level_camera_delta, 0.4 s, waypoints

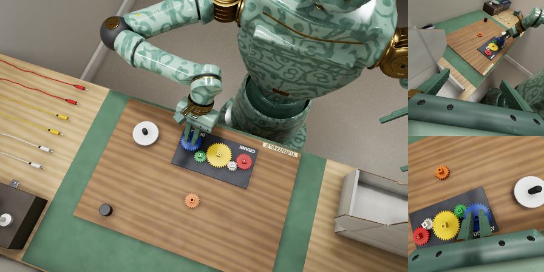R -30 866 327, -20 89 -40, -89 0 45, 13. L 454 687 251, -76 63 -15, -22 -4 97, 110. Base. Camera 1739, 1 93 36, 100 -1 0

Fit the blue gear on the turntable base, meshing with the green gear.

R500503500500499500487 L500500500 B500500500
